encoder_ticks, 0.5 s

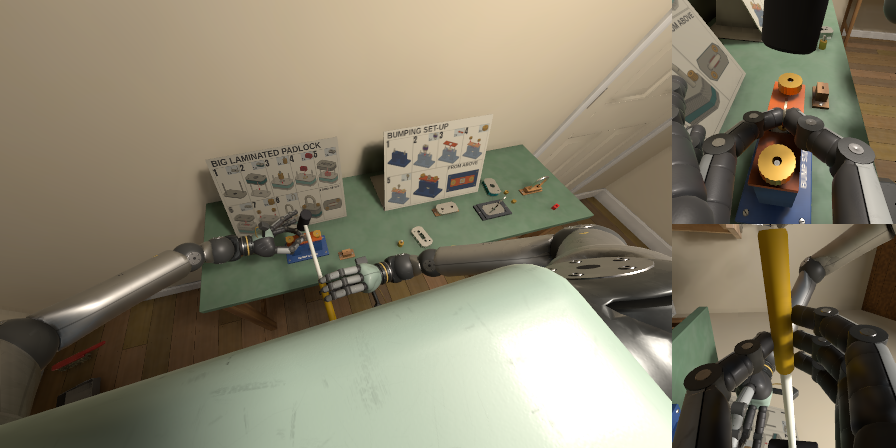R joints 23 59 -85 107 -2 51 20, 275 -42 1024, -5 99 16, -11 -16 98, 12, tips 0 -16 145, 23 13 146, 0 13 147, -23 13 146. L joints 45 44 -85 90 -16 28 127, 482 -3 956, 7 -95 -30, -100 -7 -4, 0, tips 0 8 143, 23 -83 143, 0 -6 145, -23 -78 145. Torso joints 888. Base. Head -16 58. Camera 121 -20 1600, 50 -15 -85, -28 -96 0
2313,2720,1083,3270,2027,2631,2273,12,0,-16,145,23,13,146,0,13,147,-23,13,146,2555,2545,1085,3067,1870,2367,3490,0,0,8,143,23,-83,143,0,-6,145,-23,-78,145,888,0,0,2048,1862,2713

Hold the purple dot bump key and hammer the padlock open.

2314,2720,1082,3269,2027,2631,2270,0,0,6,134,23,1,141,0,0,142,-23,3,143,2566,2539,1079,3054,1856,2385,3484,0,0,-12,133,23,-82,143,0,24,126,-23,-78,145,889,0,0,2048,1863,2713
